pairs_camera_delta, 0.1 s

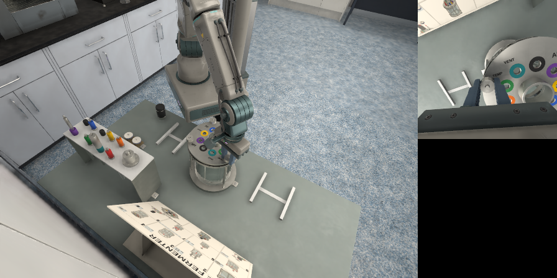R 66 66 734, -3 63 77, -67 -59 46, 25. Base. Camera 840, 3 -64 -77

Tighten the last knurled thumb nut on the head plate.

position x=+0 y=+0 z=+0 rotation rx=+0.1 ry=+0.6 rz=+0.4 grip=-5 | base forward=+0 left=+0 turn_left=+0.0
